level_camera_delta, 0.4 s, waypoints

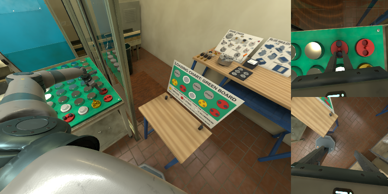R 444 278 23, 0 100 0, 91 0 -42, 128. L -434 705 673, 20 96 18, 67 0 -74, 23. Base. Head 25 50. Camera 762, 0 77 64, 100 0 0

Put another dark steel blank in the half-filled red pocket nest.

R500500500500500500500 L500501499499500500514 B500500500
